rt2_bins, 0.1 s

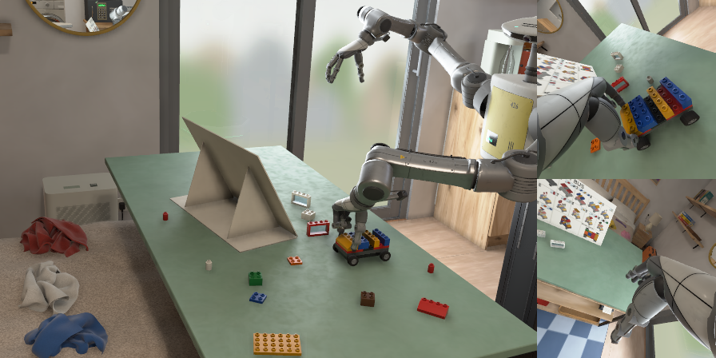R 494 -443 335, 0 0 -100, 100 0 0, 104, tips 9 -10 133, 25 112 135, 6 113 135, -11 113 131. L 722 283 55, 2 0 -100, -17 99 -1, 37, tips 13 -15 133, 16 -87 135, 7 -48 68, -11 -46 60. Base. Camera 1294 1652 749, -23 -91 -34, -97 22 6

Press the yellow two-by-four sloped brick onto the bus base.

0 128 128 128 128 128 128 0 128 128 128 128 128 128 128 128 128 128 128 128 128 128 130 128 128 128 201 128 128 128 128 128 128 128 128 128 128 128 128 128 128 128
